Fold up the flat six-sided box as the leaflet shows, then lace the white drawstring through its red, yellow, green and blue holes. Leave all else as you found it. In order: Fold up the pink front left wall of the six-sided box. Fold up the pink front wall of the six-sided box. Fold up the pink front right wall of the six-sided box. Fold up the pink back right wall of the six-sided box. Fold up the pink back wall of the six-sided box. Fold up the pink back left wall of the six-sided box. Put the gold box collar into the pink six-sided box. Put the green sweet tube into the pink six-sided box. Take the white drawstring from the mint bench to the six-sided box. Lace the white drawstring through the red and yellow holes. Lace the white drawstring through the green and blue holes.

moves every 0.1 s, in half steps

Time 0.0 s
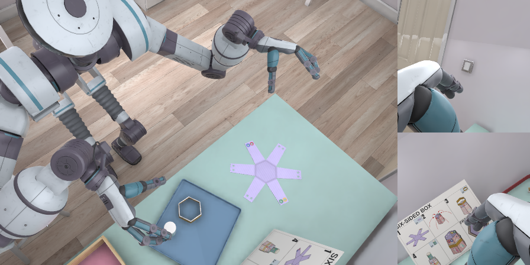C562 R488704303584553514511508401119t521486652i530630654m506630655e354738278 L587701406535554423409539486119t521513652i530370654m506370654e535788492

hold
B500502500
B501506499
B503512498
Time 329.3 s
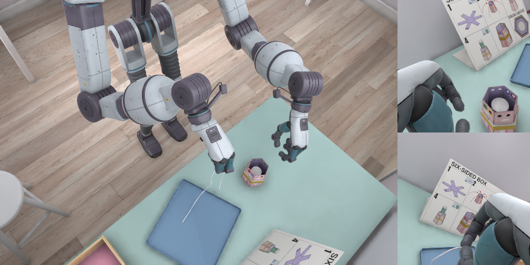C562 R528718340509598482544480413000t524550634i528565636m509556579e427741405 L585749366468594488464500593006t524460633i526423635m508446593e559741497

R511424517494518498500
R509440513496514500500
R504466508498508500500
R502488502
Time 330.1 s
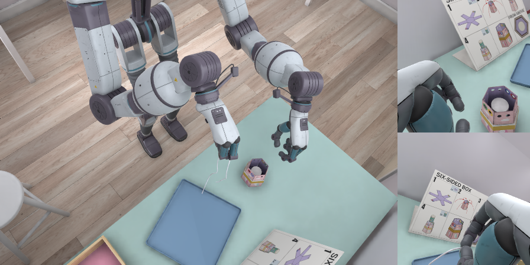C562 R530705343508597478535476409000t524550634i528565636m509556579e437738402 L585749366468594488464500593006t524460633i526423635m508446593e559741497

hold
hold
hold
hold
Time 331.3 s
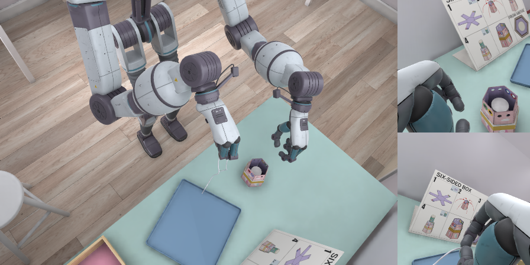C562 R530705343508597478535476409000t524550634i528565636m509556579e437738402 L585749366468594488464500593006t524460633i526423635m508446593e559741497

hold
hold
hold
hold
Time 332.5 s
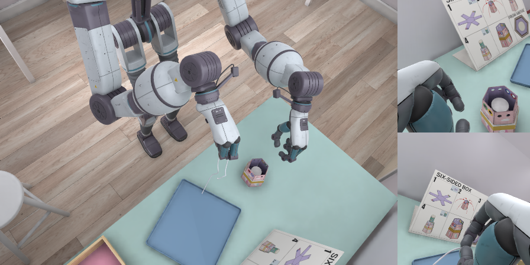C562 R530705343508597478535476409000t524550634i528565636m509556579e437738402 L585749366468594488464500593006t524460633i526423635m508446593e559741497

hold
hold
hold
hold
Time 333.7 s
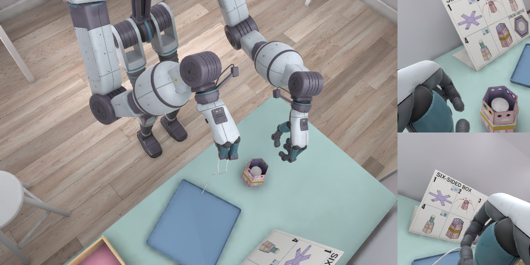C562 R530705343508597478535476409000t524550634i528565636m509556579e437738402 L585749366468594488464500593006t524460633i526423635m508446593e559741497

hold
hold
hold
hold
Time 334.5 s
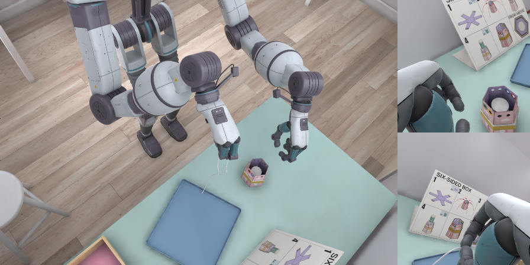C562 R530705343508597478535476409000t524550634i528565636m509556579e437738402 L585749366468594488464500593006t524460633i526423635m508446593e559741497

hold
hold
hold
hold
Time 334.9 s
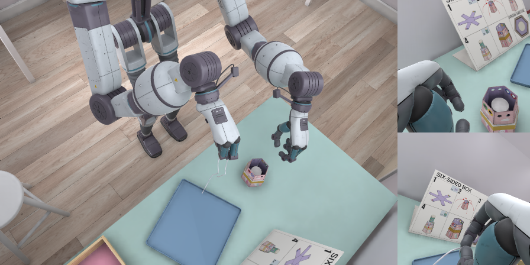C562 R530705343508597478535476409000t524550634i528565636m509556579e437738402 L585749366468594488464500593006t524460633i526423635m508446593e559741497

hold
hold
hold
hold
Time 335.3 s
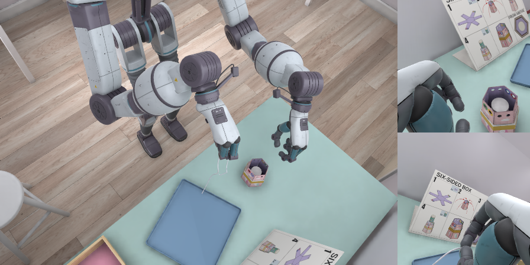C562 R530705343508597478535476409000t524550634i528565636m509556579e437738402 L585749366468594488464500593006t524460633i526423635m508446593e559741497

hold
hold
hold
hold
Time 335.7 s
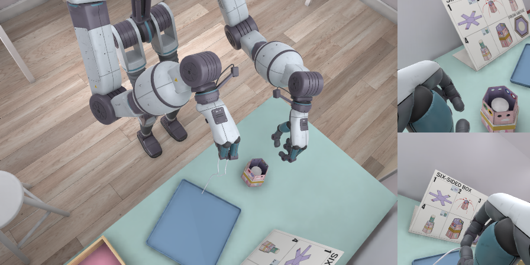C562 R530705343508597478535476409000t524550634i528565636m509556579e437738402 L585749366468594488464500593006t524460633i526423635m508446593e559741497

hold
hold
hold
hold
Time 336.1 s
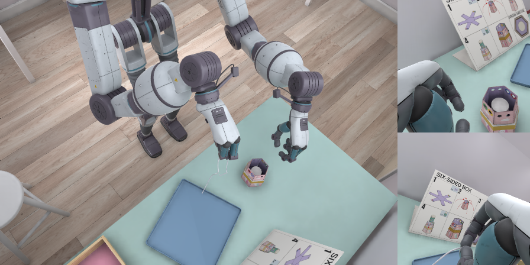C562 R530705343508597478535476409000t524550634i528565636m509556579e437738402 L585749366468594488464500593006t524460633i526423635m508446593e559741497

hold
hold
hold
hold
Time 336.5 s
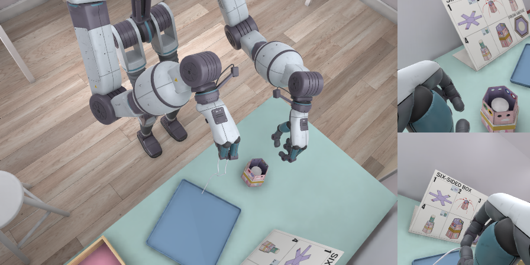C562 R530705343508597478535476409000t524550634i528565636m509556579e437738402 L585749366468594488464500593006t524460633i526423635m508446593e559741497

hold
hold
hold
hold
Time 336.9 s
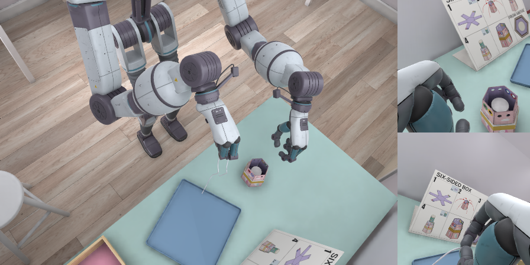C562 R530705343508597478535476409000t524550634i528565636m509556579e437738402 L585749366468594488464500593006t524460633i526423635m508446593e559741497

hold
hold
hold
hold
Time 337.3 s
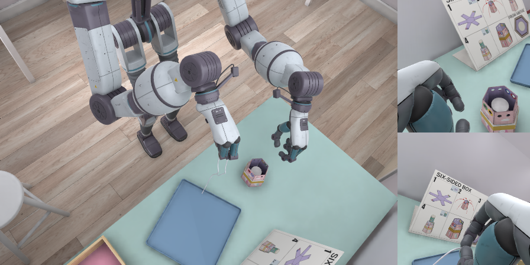C562 R530705343508597478535476409000t524550634i528565636m509556579e437738402 L585749366468594488464500593006t524460633i526423635m508446593e559741497

hold
hold
hold
hold
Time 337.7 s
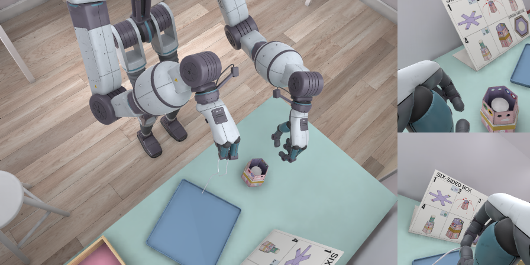C562 R530705343508597478535476409000t524550634i528565636m509556579e437738402 L585749366468594488464500593006t524460633i526423635m508446593e559741497

hold
hold
hold
hold
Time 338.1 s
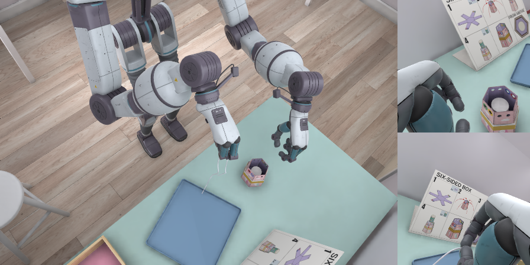C562 R530705343508597478535476409000t524550634i528565636m509556579e437738402 L585749366468594488464500593006t524460633i526423635m508446593e559741497

R511490517496500498500
R524478537490500497500
R533472546488500497500
R533472544488500497500
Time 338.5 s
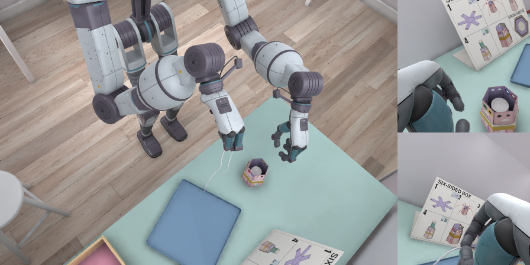C562 R534701349510596472534470411000t524550634i528565636m509556579e440739403 L585749366468594488464500593006t524460633i526423635m508446593e559741497

R531474542490500495500e522498505
R529476542490500495500e520498505
R526480538490500495500
R520490529490500497500
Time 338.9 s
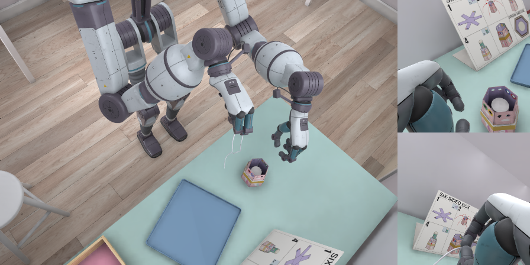C562 R541696358514592464533462413000t524550634i528565636m509556579e445738405 L585749366468594488464500593006t524460633i526423635m508446593e559741497

R498516500
R476540469
R465552454
R461552452500500498500e424510505
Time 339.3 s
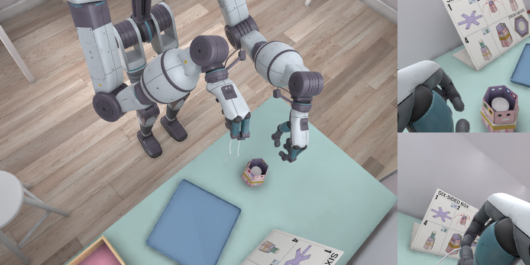C562 R538702354514592462532460414000t524550634i528565636m509556579e437741407 L585749366468594488464500593006t524460633i526423635m508446593e559741497

R463552454
R465552456
R465552456
R465550454498500500500
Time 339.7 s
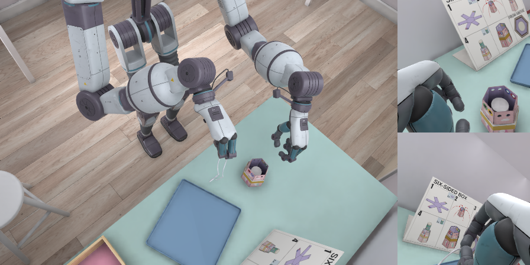C562 R530713344514591462532460414000t524550634i528565636m509556579e422742408 L585749366468594488464500593006t524460633i526423635m508446593e558741497

R465552454
R463552456e438498504
R463552454
R465550454
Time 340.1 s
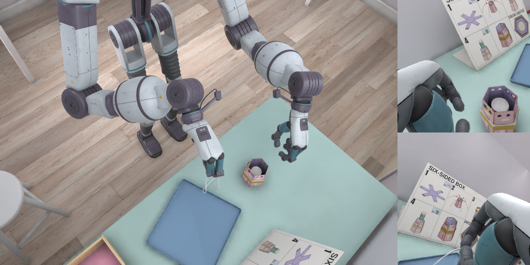C562 R522724334514591462532459415000t524550634i528565636m509556579e410742409 L585749366468594488464500593006t524460633i526423635m508446593e559741497

R465550454
R465552458
R467550458502502500500
R469546458504504500500
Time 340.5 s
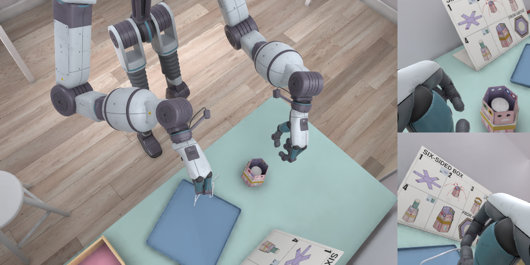C562 R515735324514592462532460414000t524550634i528565636m509556579e401741411 L585749366468594488464500593006t524460633i526423635m508446593e559741497

R471544458506504502500
R470546460506504502500e478492493
R470546462504504502500e480492493
R470546460504504502500e486494497
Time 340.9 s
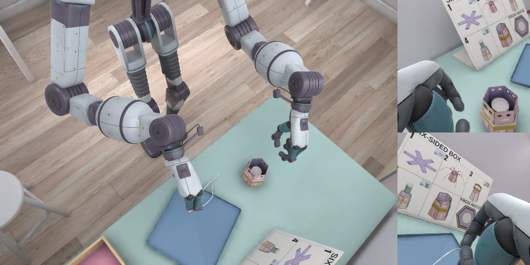C562 R509745316512593466530464412000t524550634i528565636m509556579e397740410 L585749366468594488464500593006t524460633i526423635m508446593e559741497

R469544458506506502500e490494497
R472542460506506502500
R472546462506504502500
R472546460504504502500
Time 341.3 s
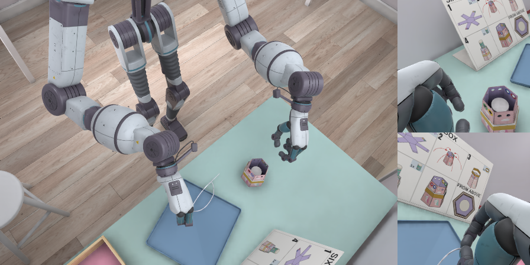C562 R502755307509595470527469409000t524550634i528565636m509556579e395738409 L585749366468594488464500593006t524460633i526423635m508446593e558741497

R470544460504504502500
R472542462504504502500
R476536467504504502500
R480530473
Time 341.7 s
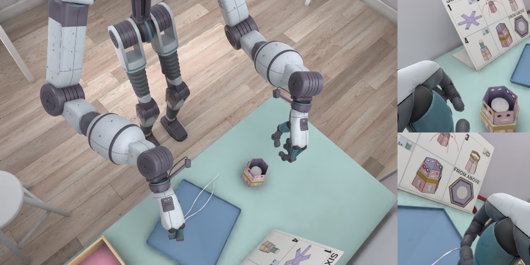C562 R496764299507596473525472407000t524550634i528565636m509556579e394738407 L585749366468594488464500593006t524460633i526423635m508446593e558741497

R480528475
R481528477
R481526477
R485524479
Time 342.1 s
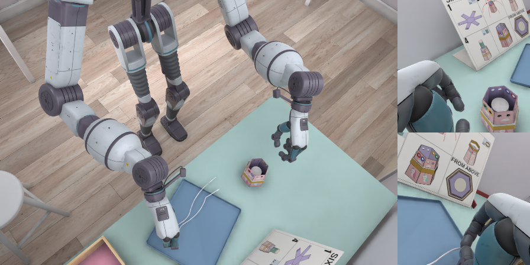C562 R493769295507596473525473407000t524550634i528565636m509556579e393737407 L585749366468594488464500593006t524460633i526423635m508446593e559741497

R491516487
hold
hold
hold
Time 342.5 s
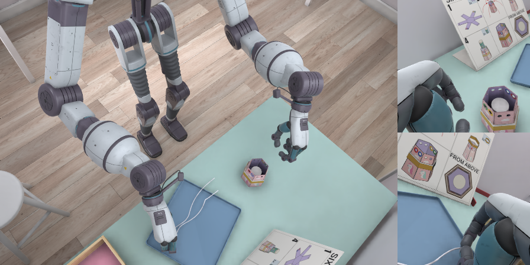C562 R491772292507596473525472407000t524550634i528565636m509556579e393737406 L585749366468594488464500593006t524460633i526423635m508446593e559741497

R491502490e492494492
R483504479e487490487
R480504473
R485504477t501509495
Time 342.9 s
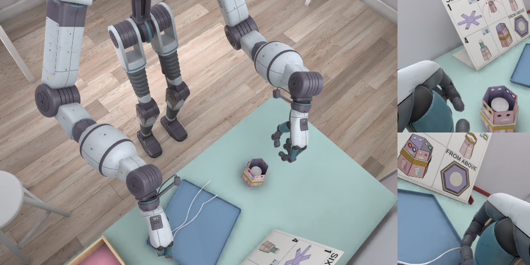C562 R488773288507596473525472407000t524550634i528565636m509556579e391735404 L585749366468594488464500593006t524460633i526423635m508446593e559741497

R489502487t501505496i501496496m500499503
R496500496t500496499i499506498m500500507
Rt500489501i499512499m500499512
Rt500488500i498512500m500499510
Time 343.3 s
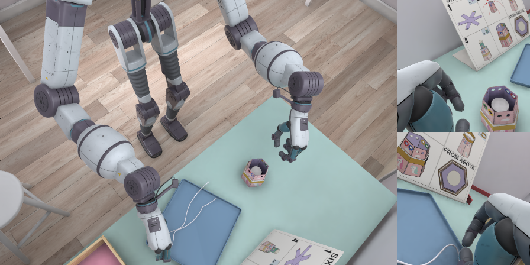C562 R487773287507596473525472407000t524544634i527573634m509555588e391735404 L585749366468594488464500593006t524460633i526423635m508446593e559741497

Rt500492500i499508501
Rm499500503
hold
hold
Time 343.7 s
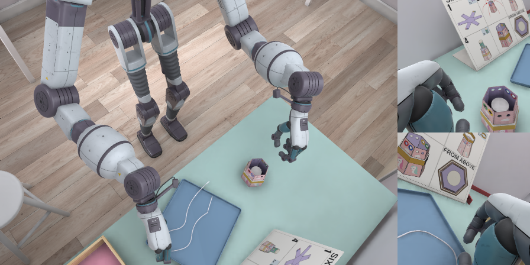C562 R487773287507596473525472407008t524538633i526578635m508554593e391735404 L585749366468594488464500593006t524460633i526423635m508446593e559741497

hold
hold
hold
R502468502
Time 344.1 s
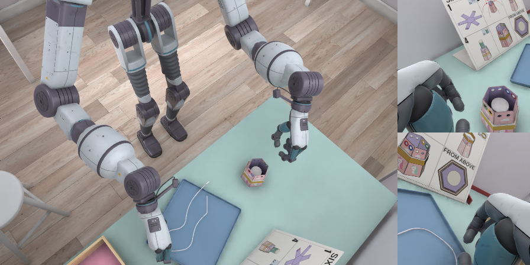C562 R487773287507596473525472407008t524538633i526578635m508554593e391735404 L585749366468594488464500593006t524460633i526423635m508446593e559741497

R506440508500498500500
R520444527502488502500
R531474550508476506500
R540494566510468505500e471478484
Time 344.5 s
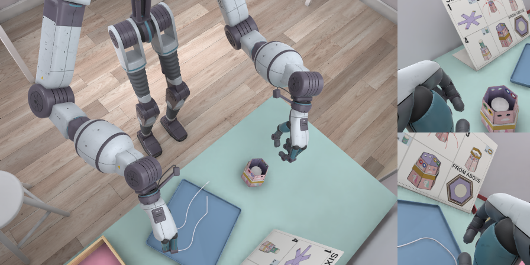C562 R492763295507597477536476410008t524538633i526578635m508554593e388732401 L585749366468594488464500593006t524460633i526423635m508446593e559741497

R546504573510466505500t500501500i500499500e473478484
R549512577510464507500
R549512579512464507500
R549510577512464505500
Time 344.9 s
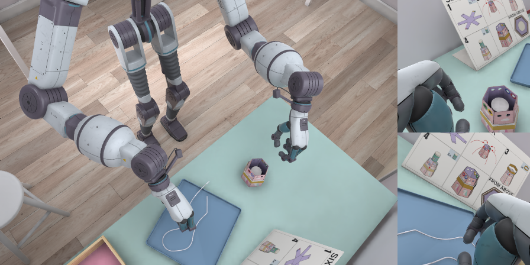C562 R503765312507599485559484421006t524539633i526577635m508554593e384728398 L585749366468594488464500593006t524460633i526423635m508446593e559741497

R551512579512464505500
R549512579512464505500
R549510575510466505500
R542510564510470503500
